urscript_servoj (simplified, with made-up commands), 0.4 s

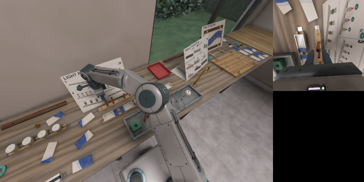R joints -79 60 48 61 -42 75 -58, -65 645 145, 0 -1 -100, 0 100 -1, 29. Torso joints 515. Base. Head 60 54. Camera -41 214 717, 29 51 -81, 87 -50 0
servoj([-1.3828, 1.0486, 0.8457, 1.0686, -0.7344, 1.3165, -1.0139])
rq_move(189)
set_torso([0.515])
set_base([0.000, 0.000, 0.0000])
set_head([1.0512, 0.9489])

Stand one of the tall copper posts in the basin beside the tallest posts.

servoj([-1.3812, 1.0604, 0.8389, 1.0795, -0.7413, 1.2934, -1.0098])
